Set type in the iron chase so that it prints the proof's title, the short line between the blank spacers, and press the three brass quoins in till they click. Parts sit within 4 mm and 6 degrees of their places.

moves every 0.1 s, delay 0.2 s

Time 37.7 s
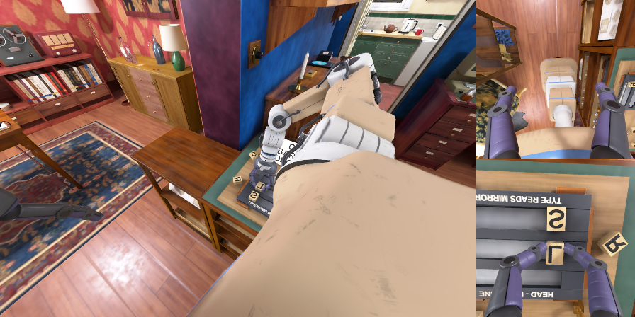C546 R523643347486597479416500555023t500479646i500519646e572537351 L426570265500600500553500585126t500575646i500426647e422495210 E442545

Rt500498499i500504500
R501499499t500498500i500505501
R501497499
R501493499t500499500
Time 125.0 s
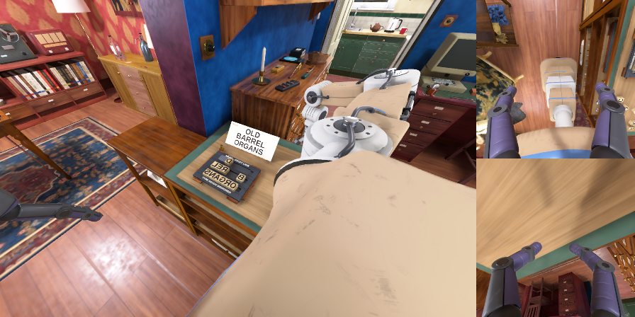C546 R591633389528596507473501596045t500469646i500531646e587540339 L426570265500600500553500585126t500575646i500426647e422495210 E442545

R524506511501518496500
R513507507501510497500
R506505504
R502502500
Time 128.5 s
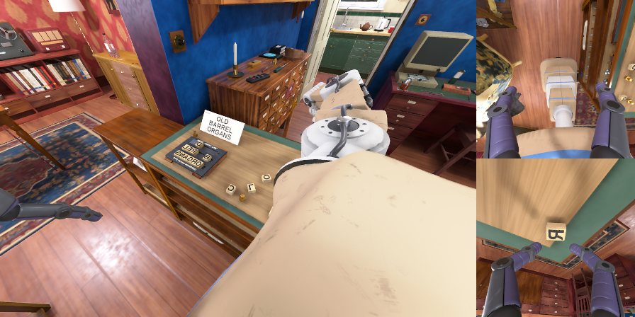C546 R606637396534594496510501600045t500469646i500531646e571546351 L426570265500600499553500585126t500575646i500426647e422495209 E442545

R497520498t500506499i500491498
R497519498t500503500i500496500
R499511497t500507499i500490498
R500505497t500503501i500502501
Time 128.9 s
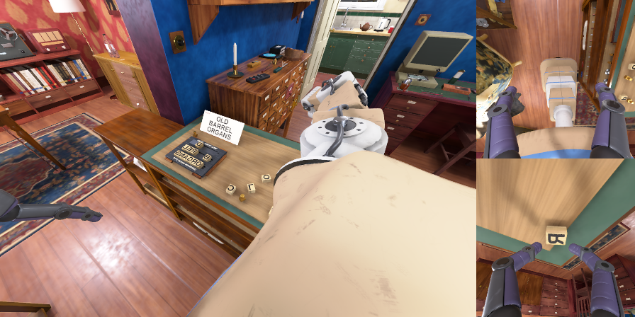C546 R605642396534594496510501600041t500471646i500528646e568548353 L426570265500600500553500585126t500575646i500426647e421495210 E442545

Rt500499501i500501501
Rt500503499i500493499
Rt500509497i500484496
R500498498t500513496i500480494
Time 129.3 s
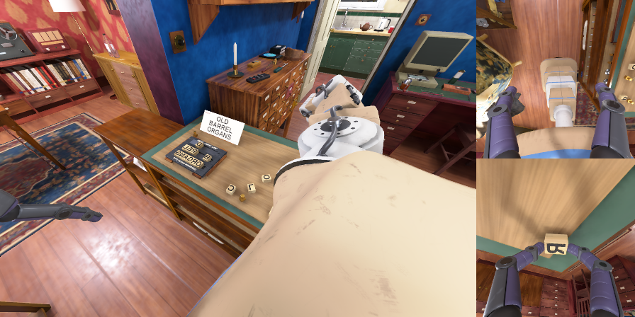C546 R605646396534594496510501600035t500474646i500526646e567549353 L426570265500600500553500585126t500575646i500426647e422495210 E442545

hold
R500497498t500514496i500482494
R500492498
R499485498t500513496
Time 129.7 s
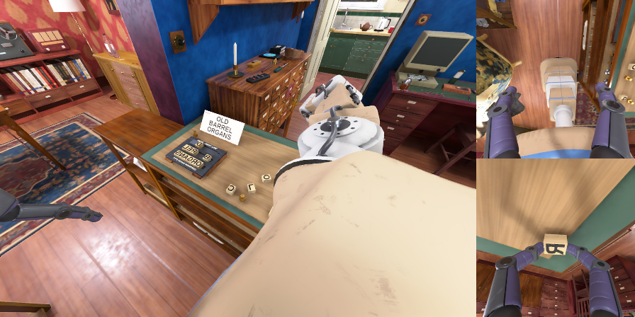C546 R605646396534594496510501600031t500475646i500523646e567549353 L426570265500600500553500585126t500575646i500426647e422494210 E442545

R495474498500498500500
R489468497500495500500
R478471496500490500500
R468479497500484500500
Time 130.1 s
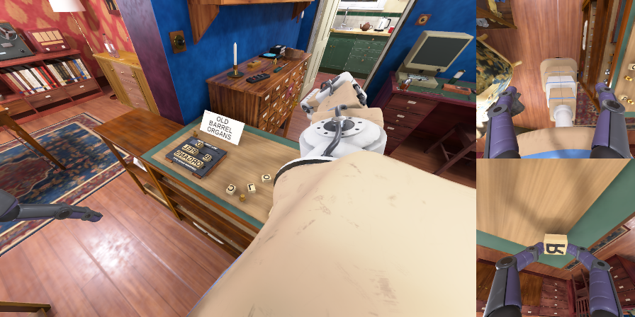C546 R604641396534594497509500600031t500475646i500523646e570547352 L426570265500600500553500585126t500575646i500426647e422494210 E442545

R455488499500478500500
R445494499500473500500
R435497499500468500500
R432498499500466500500
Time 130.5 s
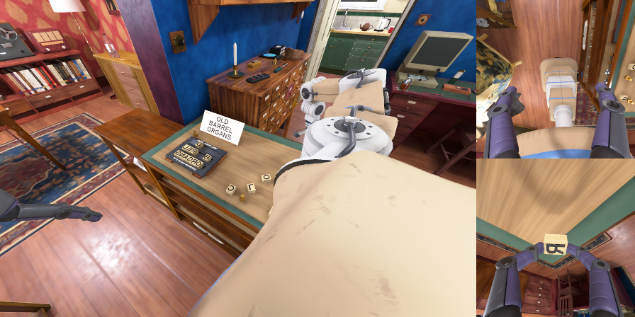C546 R592632396534594504488500599031t500475646i500523646e578542347 L426570265500600500553500585126t500575646i500426647e421495210 E442545

R429499499500465500500
R428499498500464500500
R430498499500465501500
R430498499499465501500
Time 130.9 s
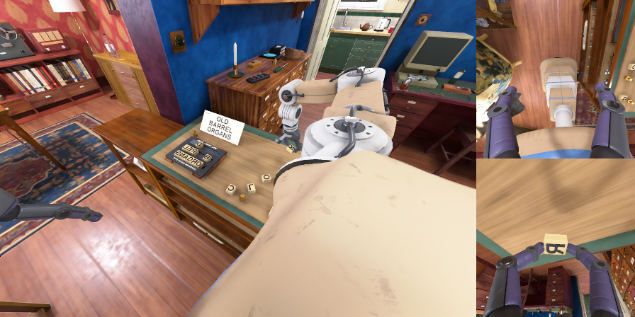C546 R564632397529594520443500582031t500475646i500523646e576542349 L426570265500600500553500585126t500575646i500426647e422495210 E442545

R430498499500465500500
R430498499500465500500
R430498500500465501500
R430498500500465501500
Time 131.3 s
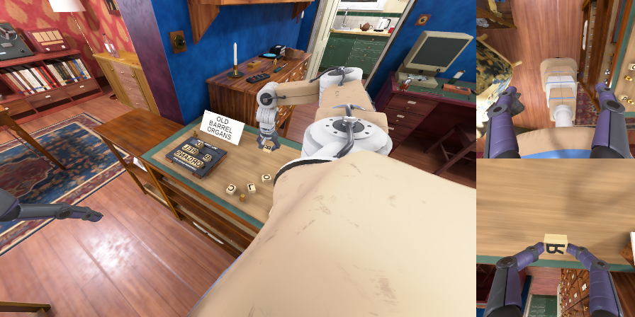C546 R534632397516594531410501544031t500475646i500523646e566544354 L426570265500600500553500585126t500575646i500426647e422494210 E442545

R430498500500465500500e463502510
R431497500500465500500e462501508
R430497501500464501500e459501506
R429498501500464501500e455501504
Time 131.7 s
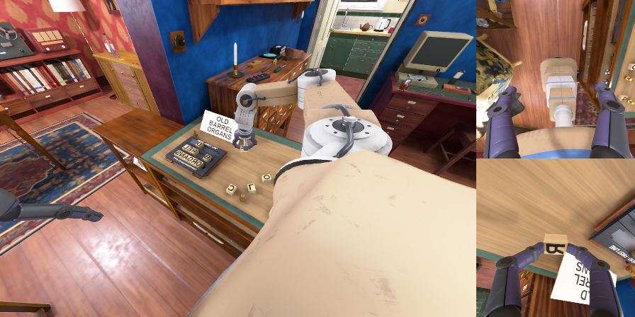C546 R505633398499594534400501495031t500475646i500523646e552545359 L426570265500600500553500585126t500575646i500426647e422494210 E442545

R431497501501465501500
R434497500501467501500
R442498500501470500500
R451499500501474500500
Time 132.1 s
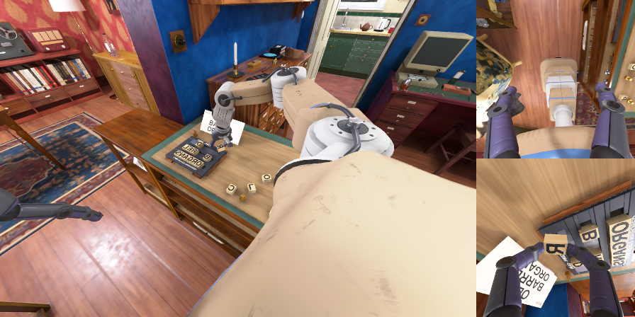C546 R475632399483594529415500447031t500475646i500523646e534545360 L426569265500600500553500585126t500575646i500426647e422494210 E442545

R464503500501481500500
R473509499500486501500 L501499498
R485511499500492501500
R495508498501497500500
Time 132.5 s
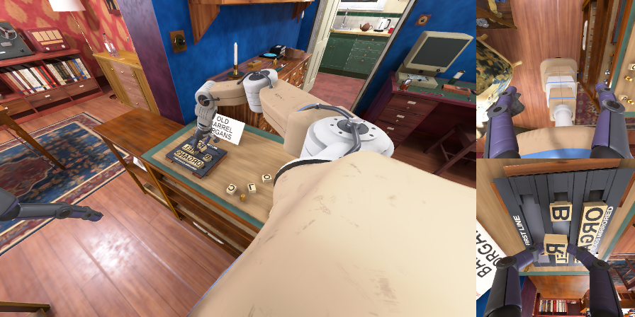C546 R454633400473594521440501420031t500475646i500523646e516547358 L427569265500600500553500585126t500575646i500426647e423494210 E442545

R499503498501499500500
R501500498
hold
hold
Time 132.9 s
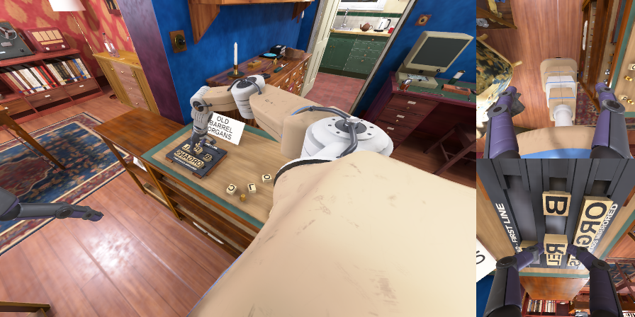C546 R449637400472594519446501416031t500475646i500523646e510549355 L427569265500600500553500585126t500575646i500426647e423494210 E442545

hold
hold
R502498498
R503498498
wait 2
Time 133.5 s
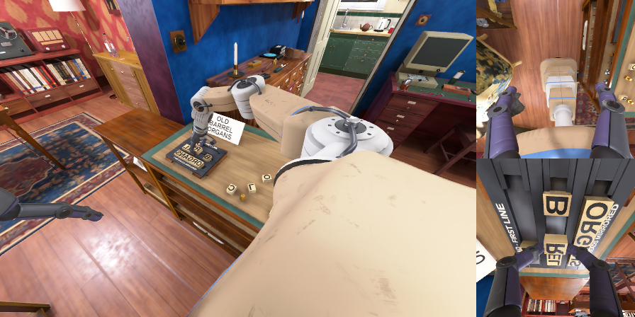C546 R450637400471594519446501416031t500475646i500523646e511550355 L427569265500600500553500585126t500575646i500426647e423494210 E442545

hold
R500498498
R499499499
R499504499500499500500
R500508498
R501510498
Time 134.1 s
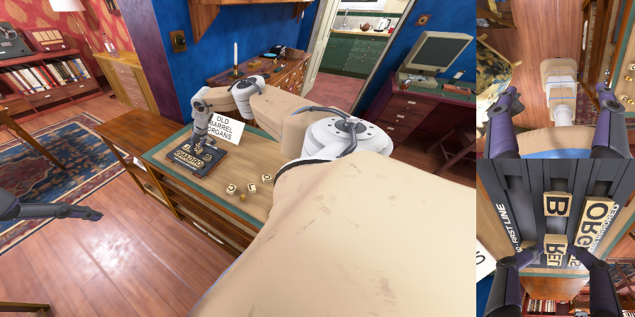C546 R450637400471594519446500416031t500475646i500523646e510550355 L427569265500600500553500585126t500575646i500426647e423494210 E442545

R501510498
R500507499
R499504499
R500501498
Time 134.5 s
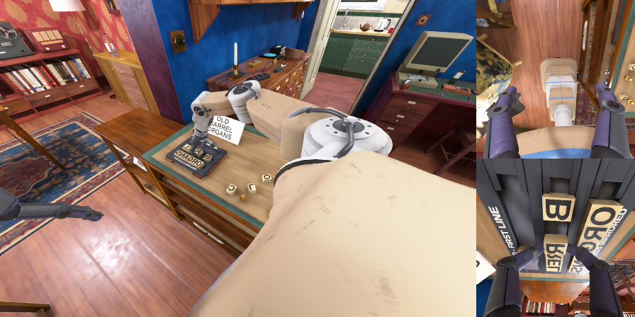C546 R449642400471594518447500415031t500475646i500523646e508553354 L427569265500600500553500585126t500575646i500426647e423494210 E442545

hold
hold
R501500498t500507498i500490497
Rt500499500i500499500
